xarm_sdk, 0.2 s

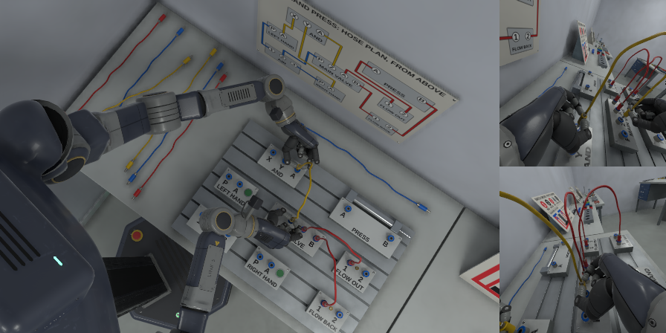R 440 -98 80, 73 12 -68, 16 -99 0, 2, tips 18 34 106, 18 58 109, 7 45 62, -10 43 56, -22 42 51. L 523 12 78, -52 -65 -56, -78 63 0, 2, tips 19 -34 107, 18 -58 107, 6 -45 63, -10 -43 56, -22 -41 51. Base. Camera 289 -117 1237, 10 17 -98, 86 -50 0
right.set_servo_cartesian([439.7, -97.6, 80.0, -179.8, -47.3, 9.1])
right.set_gripper_position(19)
right.move_thumb(18.0, 34.2, 105.9)
right.move_index(18.3, 57.8, 108.5)
right.move_middle(6.6, 44.8, 62.5)
right.move_ring(-10.0, 42.6, 56.0)
right.move_little(-21.8, 41.5, 51.2)
left.set_servo_cartesian([523.5, 12.0, 77.9, -179.5, -55.9, -129.1])
left.set_gripper_position(20)
left.move_thumb(18.8, -34.1, 106.6)
left.move_index(18.4, -57.6, 107.4)
left.move_middle(6.3, -45.2, 62.7)
left.move_ring(-9.8, -43.1, 56.0)
left.move_little(-22.3, -41.5, 50.7)
base.move(0.0, 0.0, 0.0)

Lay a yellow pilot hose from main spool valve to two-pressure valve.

right.set_servo_cartesian([439.8, -97.5, 80.3, -179.8, -47.3, 9.1])
right.set_gripper_position(0)
right.move_thumb(18.3, 38.2, 104.0)
right.move_index(19.3, 52.7, 105.4)
right.move_middle(6.6, 44.8, 63.3)
right.move_ring(-10.5, 42.1, 56.5)
right.move_little(-21.4, 41.5, 51.2)
left.set_servo_cartesian([523.5, 12.1, 77.9, -179.6, -55.9, -129.1])
left.set_gripper_position(4)
left.move_thumb(18.3, -38.2, 104.6)
left.move_index(19.2, -53.4, 105.3)
left.move_middle(6.3, -44.4, 63.2)
left.move_ring(-9.8, -43.2, 55.9)
left.move_little(-21.3, -41.5, 51.7)
base.move(0.2, 0.0, 0.0)
